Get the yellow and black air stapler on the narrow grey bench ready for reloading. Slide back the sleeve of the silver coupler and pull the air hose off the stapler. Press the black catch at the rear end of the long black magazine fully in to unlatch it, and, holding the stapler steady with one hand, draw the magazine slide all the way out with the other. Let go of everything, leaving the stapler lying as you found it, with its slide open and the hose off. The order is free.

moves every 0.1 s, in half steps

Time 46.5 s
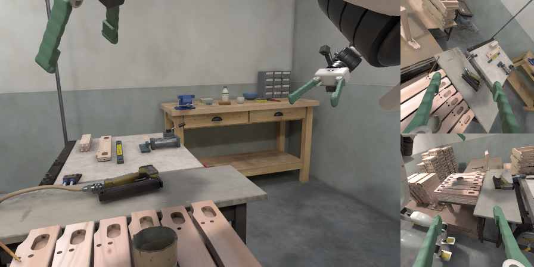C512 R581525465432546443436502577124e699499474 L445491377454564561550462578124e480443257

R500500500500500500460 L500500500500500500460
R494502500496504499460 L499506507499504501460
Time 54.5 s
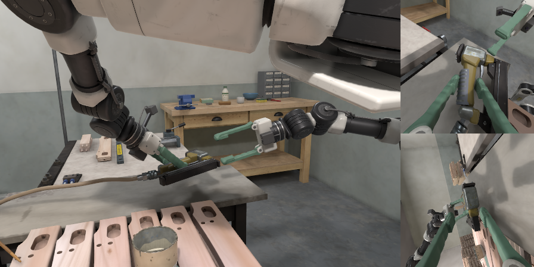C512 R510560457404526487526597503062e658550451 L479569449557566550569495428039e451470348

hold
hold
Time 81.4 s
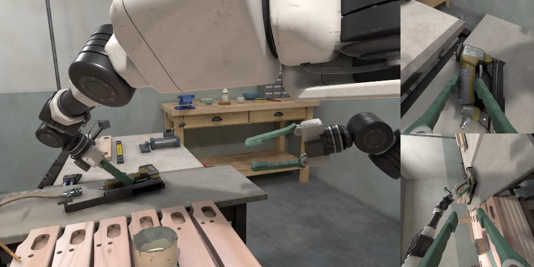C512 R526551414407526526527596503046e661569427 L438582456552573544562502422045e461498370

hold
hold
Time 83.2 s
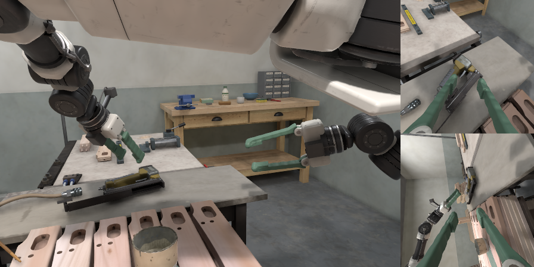C512 R526551414407525526527596503046e660570427 L447557440527572564591503458050e446474322

hold
hold
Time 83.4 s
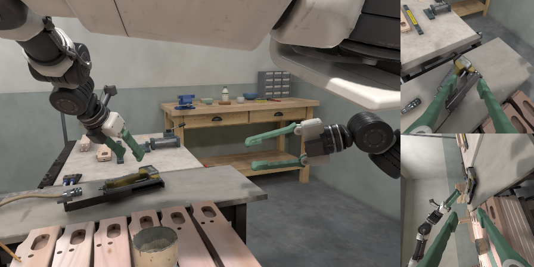C512 R526551414407525526527596503046e660568427 L447557440527573563591503459050e446474321

L501504499
hold
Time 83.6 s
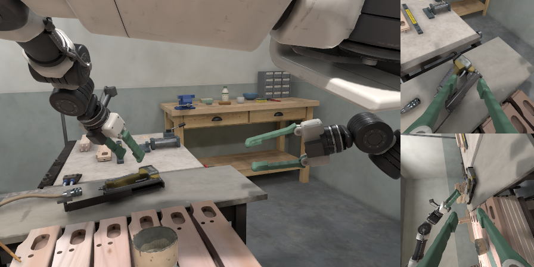C512 R526551415407525526527596503046e661569427 L447557440527573563591502458050e446474321

hold
hold
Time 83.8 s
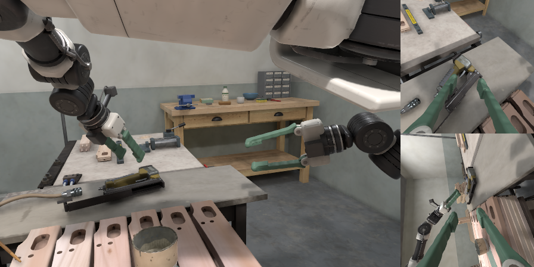C512 R526551414407525526527596503046e661569427 L447557440527573563591502458050e446474321

hold
hold
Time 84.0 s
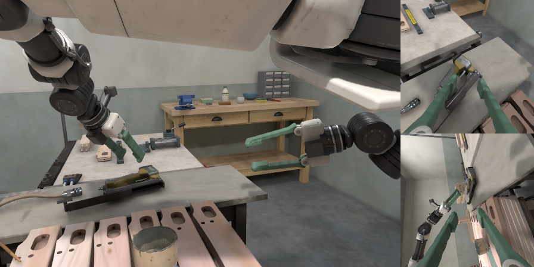C512 R526551415407525526527596503046e661569427 L447557440527573563591502458050e446474321

hold
hold
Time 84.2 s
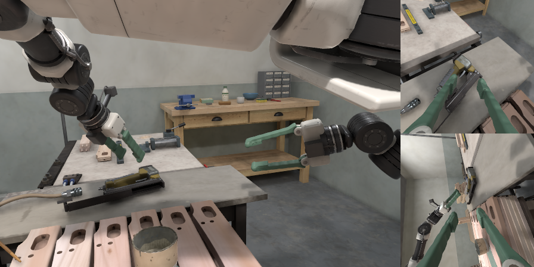C512 R526551414407525526527596503046e661569427 L447557440527573563591502458050e446474321

done
